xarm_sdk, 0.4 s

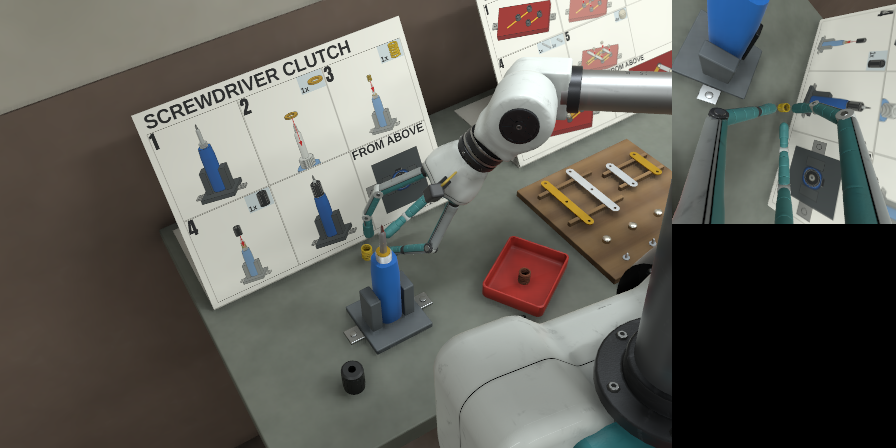R 539 -28 47, 27 56 -78, 95 -3 31, 28, tips 0 -20 200, 17 10 199, -18 10 200. Camera -134 211 816, 68 -17 -71, -34 -93 -10
arm.set_servo_cartesian([538.5, -27.7, 46.6, 158.2, -32.9, 100.7])
arm.set_gripper_position(136)
arm.move_thumb(0.0, -20.3, 199.6)
arm.move_index(17.3, 10.4, 199.3)
arm.move_middle(-18.0, 10.4, 199.8)

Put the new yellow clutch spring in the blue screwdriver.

arm.set_servo_cartesian([551.0, -7.6, 22.5, 158.2, -32.9, 100.7])
arm.set_gripper_position(137)
arm.move_thumb(0.0, -20.3, 199.5)
arm.move_index(17.1, 10.0, 199.2)
arm.move_middle(-18.5, 10.1, 199.9)
